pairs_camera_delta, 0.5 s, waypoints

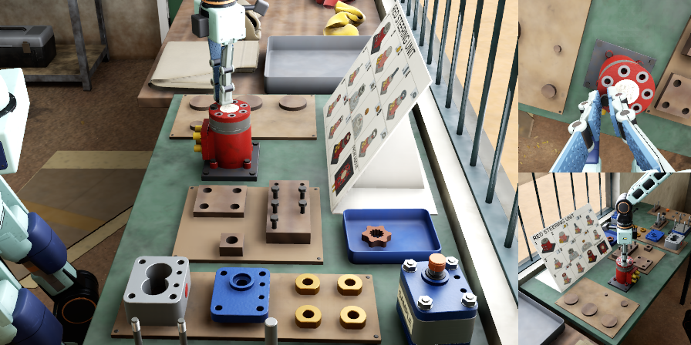R -72 -158 1301, 1 84 54, 51 46 -73, 12. Base. Camera 1527, -2 -85 -53

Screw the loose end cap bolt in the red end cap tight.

position x=+2 y=+0 z=-2 rotation rx=+0.3 ry=+15.7 rz=+9.5 grip=+15 | base forward=+0 left=+0 turn_left=+0.0
